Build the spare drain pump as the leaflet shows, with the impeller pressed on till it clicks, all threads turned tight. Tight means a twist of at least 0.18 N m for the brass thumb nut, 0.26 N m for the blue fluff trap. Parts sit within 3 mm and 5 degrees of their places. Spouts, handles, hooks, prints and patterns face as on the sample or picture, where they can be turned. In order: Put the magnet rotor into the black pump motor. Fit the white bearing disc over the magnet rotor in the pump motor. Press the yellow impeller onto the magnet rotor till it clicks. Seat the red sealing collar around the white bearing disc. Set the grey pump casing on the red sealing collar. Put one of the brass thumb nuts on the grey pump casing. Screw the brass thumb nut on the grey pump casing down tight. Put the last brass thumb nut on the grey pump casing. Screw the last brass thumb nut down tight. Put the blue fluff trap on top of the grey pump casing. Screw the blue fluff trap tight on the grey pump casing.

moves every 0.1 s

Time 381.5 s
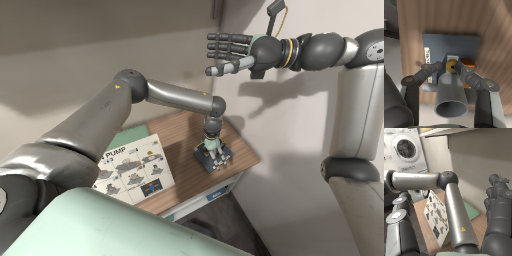C549 R511535336401507508508502600126t500425645i523574647m500574647r477574647e598586285 L520659344499600500443499582019t500520645i523398629m500483647r477397629e453558339

L514504505
L513503504
L504501506
L493500508
L487500502t500499501
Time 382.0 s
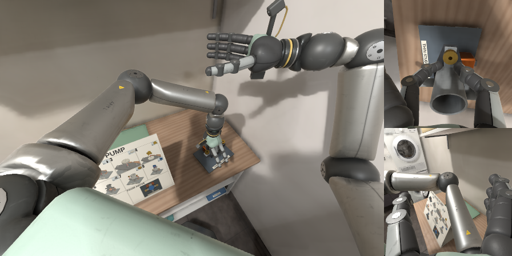C549 R511535336401507508508502600126t500425645i523574647m500574647r477574647e597585285 L520660348499600500443500582018t500519645i523398629m500483647r477397629e455558339

L487502493
L487501490
L487499492
L497498492t500499499
L509497491
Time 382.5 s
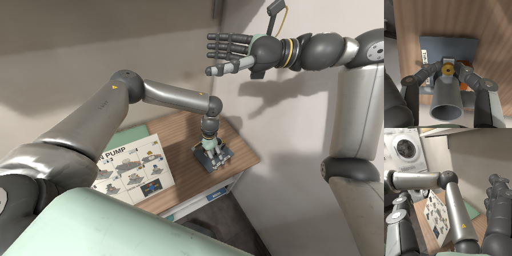C549 R511535336401507508508502600126t500425645i523574647m500574647r477574647e598586285 L517660344500600500443500582018t500519645i523398629m500483647r477397629e450559339

L513500496
L514502503
L515503505t500497499
L515503504t500497500
L511503502
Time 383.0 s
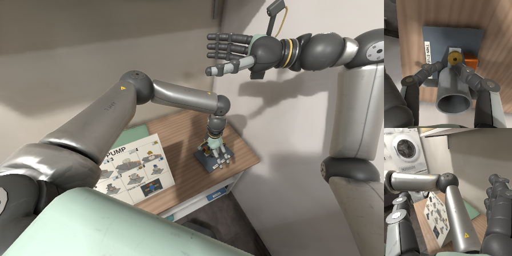C549 R511535336401507508508502600126t500425645i523574647m500574647r477574647e598586285 L523660346499600501443499582019t500520645i523398629m500483647r477397629e457559339

Lt500497500
L501500498
Lt500498500
L497499499
L490498504500502500500
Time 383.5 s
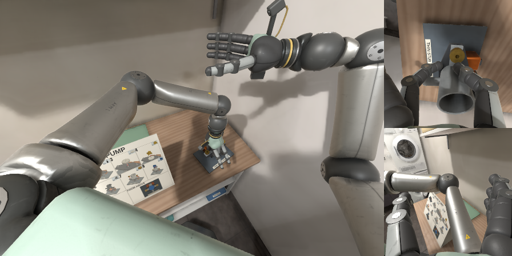C549 R511535336401507508508502600126t500425645i523574647m500574647r477574647e597586285 L524660346500600500443500582016t500517645i523398629m500483647r477397629e457559339

L482498508500503500500t500499500
L482500503
L486502496t500501500
L485502493t500502500
L485501494
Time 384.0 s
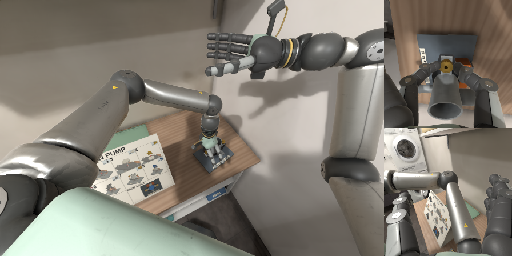C549 R511535336401507508508502600126t500425645i523574647m500574647r477574647e597586285 L517660346500600500445500584020t500517645i523398629m500480647r477397629e450559340

L495499492m500504499e499496500
L508498491e513497500
L513499497
L512502504m500500499
L515501505m500499500
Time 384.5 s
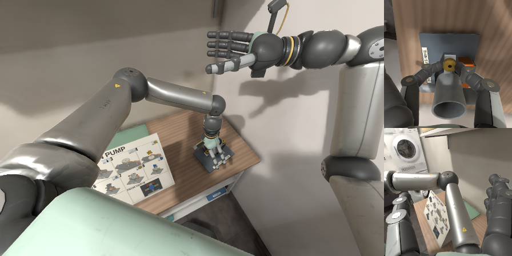C549 R511534336401507508508502600126t500425645i523574647m500574647r477574647e598585285 L519659346499600501445499584019t500521645i523398629m500484646r477397629e453557339

L514500503t500498500
L503499505t500497500
L492498507t500496499
L487500502
L487502494t500499500
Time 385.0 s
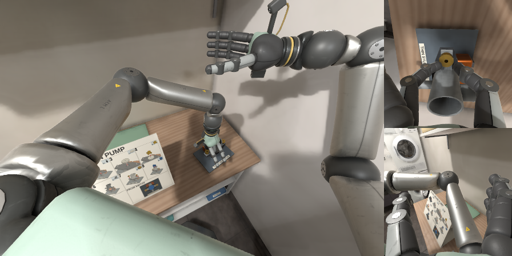C549 R511534336401507508508502600126t500425645i523574647m500574647r477574647e597585285 L519659348500600500445500584019t500518645i523398629m500482647r477397629e453557339

L485502492m500501500
L485501493t500501500
L495499492m500503500
L508498491m500504500
L513500496m500501500
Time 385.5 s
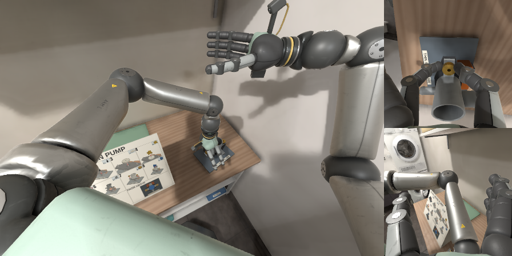C549 R511534336401507508508502600126t500425645i523574647m500574647r477574647e598585285 L517659344500600500445500584018t500519645i523398629m500483647r477397629e450557339

L512502503
L514502505t500499500
L513501504
L503499506t500498500
L492498507t500497500
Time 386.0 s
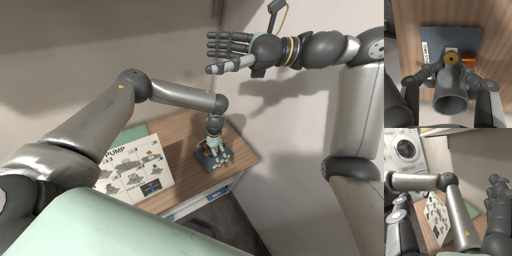C549 R511534336401507508508502600126t500425645i523574647m500574647r477574647e597585285 L521659347499600500445500584019t500520645i523398629m500483647r477397629e455558339

L486500502
L487502494t500499500
L485502492
L485501493t500501500
L495499492m500503499
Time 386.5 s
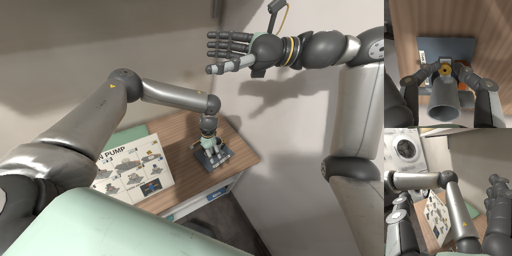C549 R511534336401507508508502600126t500425645i523574647m500574647r477574647e597585285 L515659346500600500445500584019t500518645i523398629m500482647r477397629e448558340

L508498491m500503499
L513500496
L512502503
L514501505m500500501
L514500504t500498500
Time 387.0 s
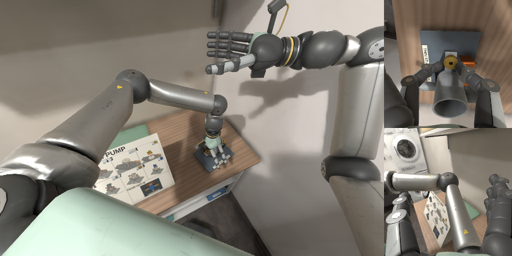C549 R511534336401507508508502600126t500425645i523574647m500574647r477574647e598585285 L521659346499600500445499584020t500521645i523398629m500483647r477397629e454558339

L504499506t500497500
L492498507e495496501
L487500502t500497500
L487502494t500499500m500500499
L485502491
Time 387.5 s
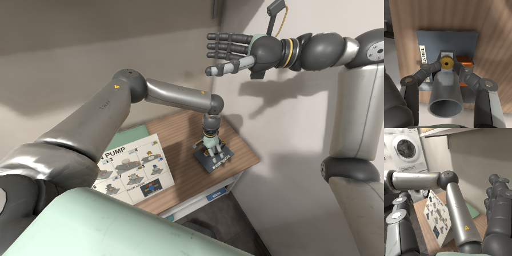C549 R511535336401507508508502600126t500425645i523574647m500574647r477574647e597586285 L517660347500600500445500584019t500518645i523398629m500481647r477397629e451558340

L485501493t500501500
L495499493m500504499
L508498491
L513500496
L512502503m500500501
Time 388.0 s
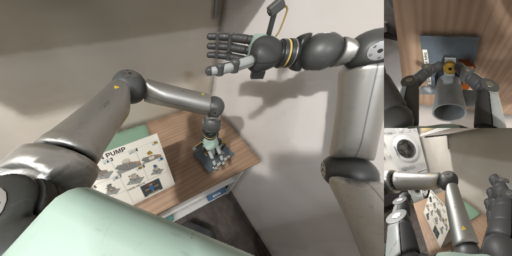C549 R511535336401507508508502600126t500425645i523574647m500574647r477574647e598585285 L518660345499600500445499584019t500520645i523398629m500484646r477397629e451558339

L514501505m500499500
L515500503t500497499
L511500500t500496499
Lt500495499
hold
